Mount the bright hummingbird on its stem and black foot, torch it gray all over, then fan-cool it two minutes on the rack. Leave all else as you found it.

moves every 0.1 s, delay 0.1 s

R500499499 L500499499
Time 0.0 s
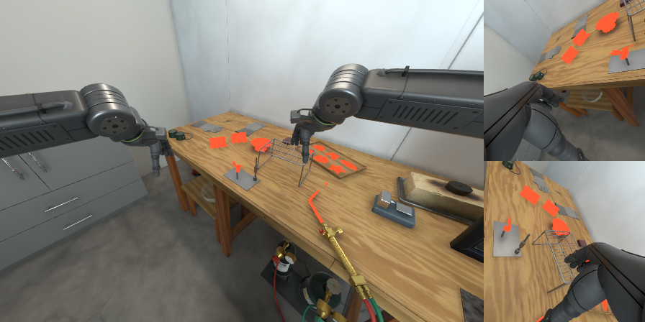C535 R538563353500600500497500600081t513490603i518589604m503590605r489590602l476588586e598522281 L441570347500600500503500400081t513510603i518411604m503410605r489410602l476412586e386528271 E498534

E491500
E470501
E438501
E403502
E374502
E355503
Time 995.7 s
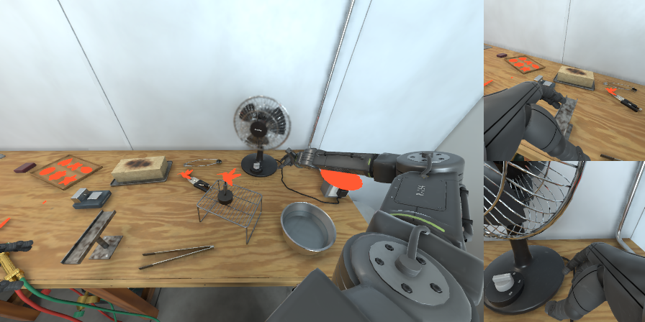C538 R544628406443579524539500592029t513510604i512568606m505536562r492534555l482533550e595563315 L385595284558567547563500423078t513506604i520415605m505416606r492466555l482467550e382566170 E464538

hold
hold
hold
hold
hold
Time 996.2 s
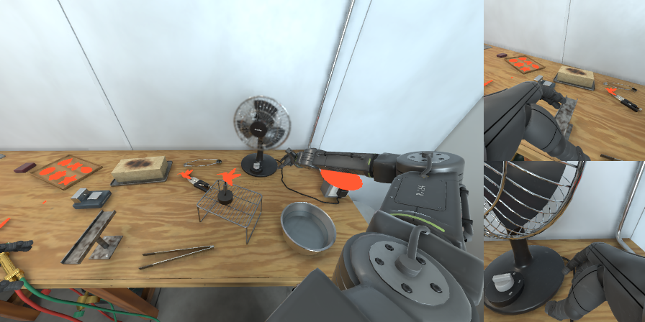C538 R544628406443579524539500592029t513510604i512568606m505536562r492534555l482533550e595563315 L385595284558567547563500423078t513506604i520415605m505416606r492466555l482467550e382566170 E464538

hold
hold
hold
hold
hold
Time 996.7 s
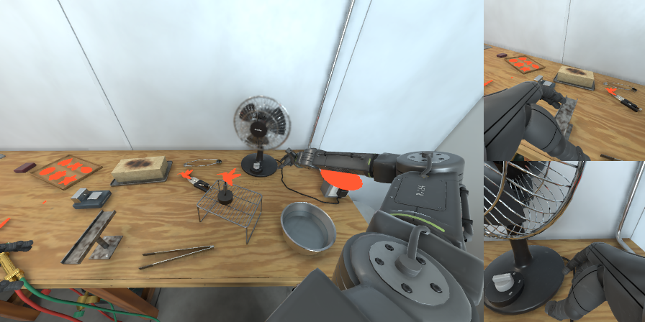C538 R544628406443579524539500592029t513510604i512568606m505536562r492534555l482533550e595563315 L385595284558567547563500423078t513506604i520415605m505416606r492466555l482467550e382566170 E464538

hold
hold
hold
hold
hold
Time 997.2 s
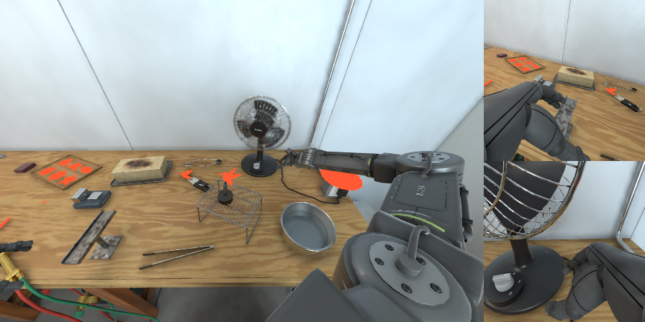C538 R544628406443579524539500592029t513510604i512568606m505536562r492534555l482533550e595563315 L385595284558567547563500423078t513506604i520415605m505416606r492466555l482467550e382566170 E464538

hold
hold
hold
hold
hold
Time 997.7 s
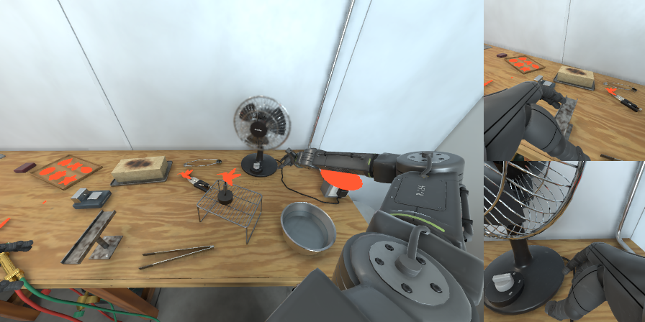C538 R544628406443579524539500592029t513510604i512568606m505536562r492534555l482533550e595563315 L385595284558567547563500423078t513506604i520415605m505416606r492466555l482467550e382566170 E464538

hold
hold
hold
hold
hold
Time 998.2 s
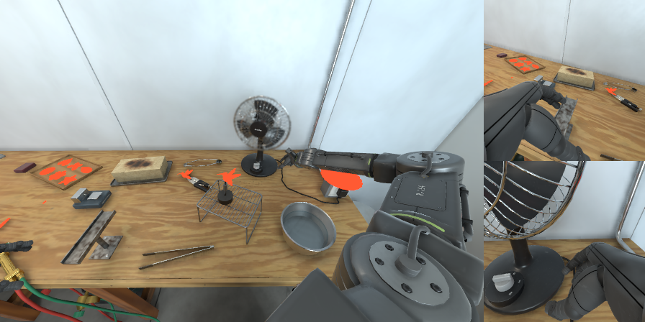C538 R544628406443579524539500592029t513510604i512568606m505536562r492534555l482533550e595563315 L385595284558567547563500423078t513506604i520415605m505416606r492466555l482467550e382566170 E464538

hold
hold
hold
hold
hold
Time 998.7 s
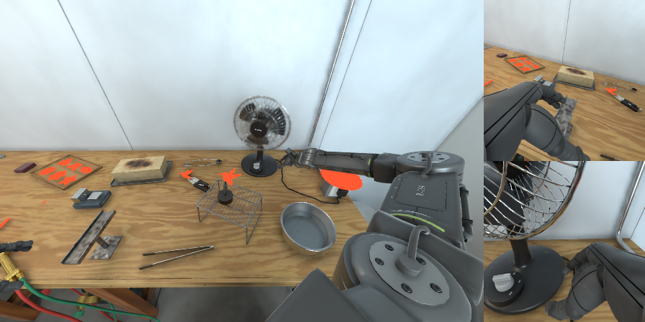C538 R544628406443579524539500592029t513510604i512568606m505536562r492534555l482533550e595563315 L385595284558567547563500423078t513506604i520415605m505416606r492466555l482467550e382566170 E464538

hold
hold
hold
hold
hold
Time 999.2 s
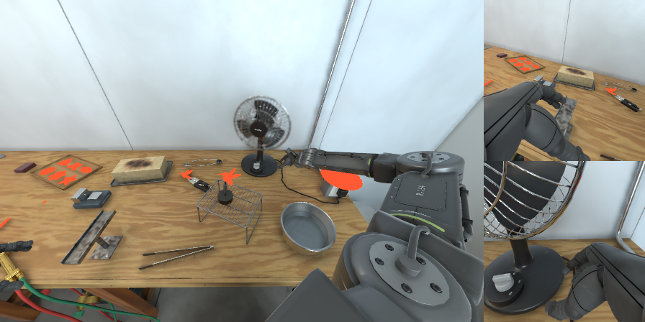C538 R544628406443579524539500592029t513510604i512568606m505536562r492534555l482533550e595563315 L385595284558567547563500423078t513506604i520415605m505416606r492466555l482467550e382566170 E464538

hold
hold
hold
hold
hold
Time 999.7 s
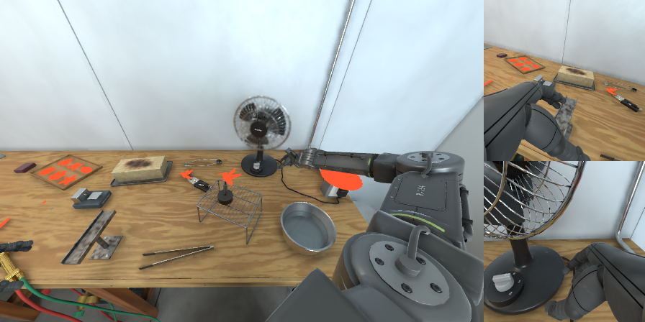C538 R544628406443579524539500592029t513510604i512568606m505536562r492534555l482533550e595563315 L385595284558567547563500423078t513506604i520415605m505416606r492466555l482467550e382566170 E464538

hold
hold
hold
hold
hold
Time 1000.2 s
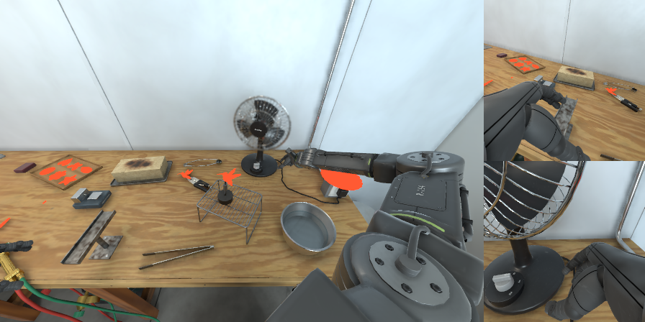C538 R544628406443579524539500592029t513510604i512568606m505536562r492534555l482533550e595563315 L385595284558567547563500423078t513506604i520415605m505416606r492466555l482467550e382566170 E464538

hold
hold
hold
hold
hold
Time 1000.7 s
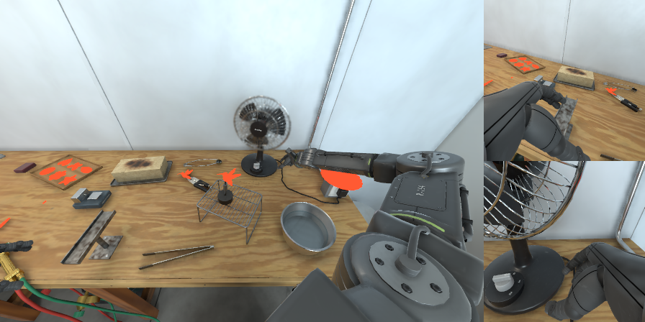C538 R544628406443579524539500592029t513510604i512568606m505536562r492534555l482533550e595563315 L385595284558567547563500423078t513506604i520415605m505416606r492466555l482467550e382566170 E464538

hold
hold
hold
hold
hold
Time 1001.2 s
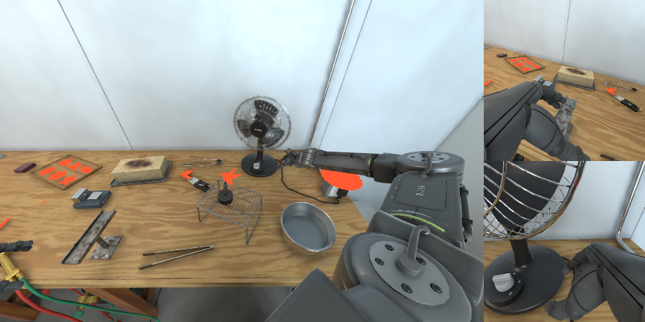C538 R544628406443579524539500592029t513510604i512568606m505536562r492534555l482533550e595563315 L385595284558567547563500423078t513506604i520415605m505416606r492466555l482467550e382566170 E464538

hold
hold
hold
hold
hold
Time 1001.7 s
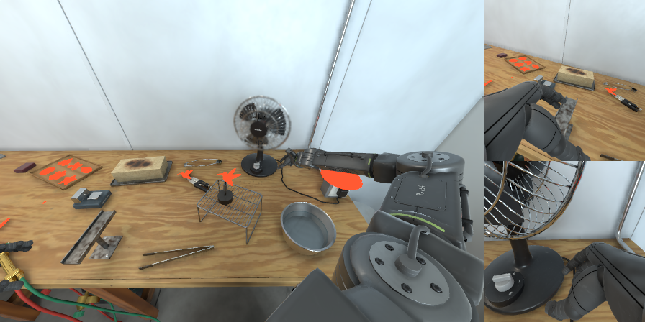C538 R544628406443579524539500592029t513510604i512568606m505536562r492534555l482533550e595563315 L385595284558567547563500423078t513506604i520415605m505416606r492466555l482467550e382566170 E464538

hold
hold
hold
hold
hold
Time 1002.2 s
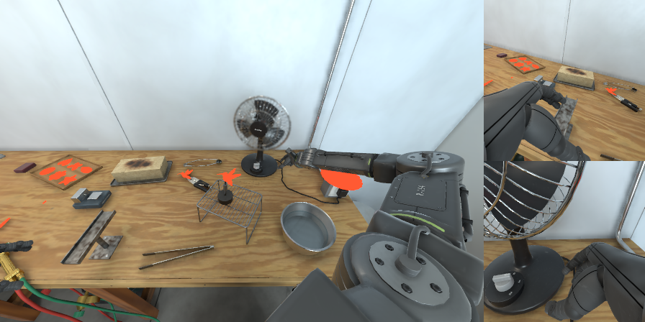C538 R544628406443579524539500592029t513510604i512568606m505536562r492534555l482533550e595563315 L385595284558567547563500423078t513506604i520415605m505416606r492466555l482467550e382566170 E464538

hold
hold
hold
hold
hold
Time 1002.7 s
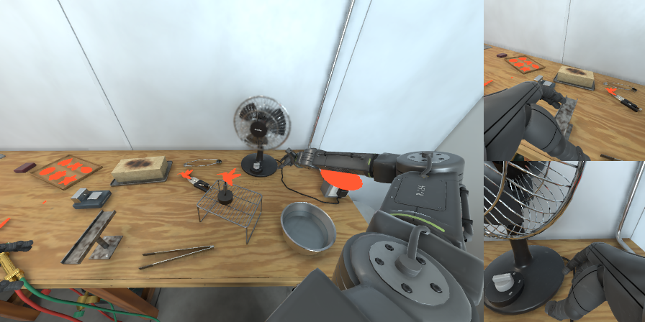C538 R544628406443579524539500592029t513510604i512568606m505536562r492534555l482533550e595563315 L385595284558567547563500423078t513506604i520415605m505416606r492466555l482467550e382566170 E464538

hold
hold
hold
hold
hold
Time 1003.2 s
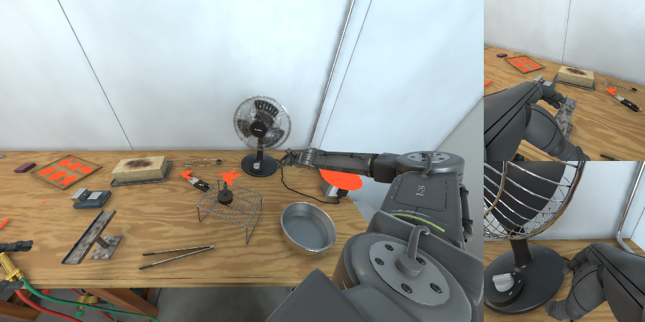C538 R544628406443579524539500592029t513510604i512568606m505536562r492534555l482533550e595563315 L385595284558567547563500423078t513506604i520415605m505416606r492466555l482467550e382566170 E464538

hold
hold
hold
hold
hold
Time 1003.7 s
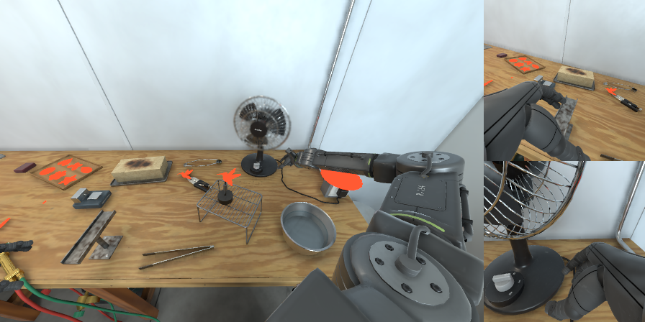C538 R544628406443579524539500592029t513510604i512568606m505536562r492534555l482533550e595563315 L385595284558567547563500423078t513506604i520415605m505416606r492466555l482467550e382566170 E464538

hold
hold
hold
hold
hold
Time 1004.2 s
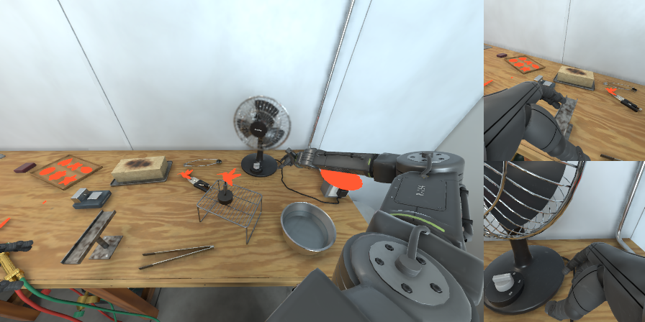C538 R544628406443579524539500592029t513510604i512568606m505536562r492534555l482533550e595563315 L385595284558567547563500423078t513506604i520415605m505416606r492466555l482467550e382566170 E464538

hold
hold
hold
hold
hold
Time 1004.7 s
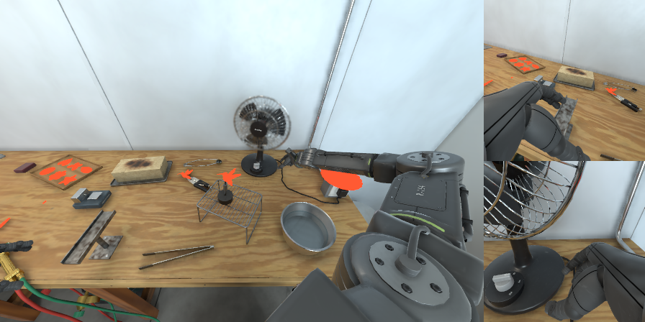C538 R544628406443579524539500592029t513510604i512568606m505536562r492534555l482533550e595563315 L385595284558567547563500423078t513506604i520415605m505416606r492466555l482467550e382566170 E464538

hold
hold
hold
hold
hold
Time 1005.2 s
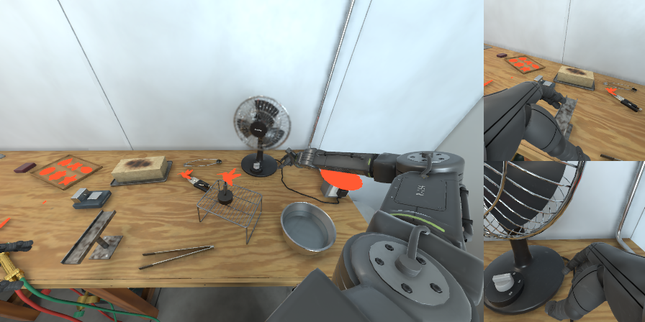C538 R544628406443579524539500592029t513510604i512568606m505536562r492534555l482533550e595563315 L385595284558567547563500423078t513506604i520415605m505416606r492466555l482467550e382566170 E464538

hold
hold
hold
hold
hold
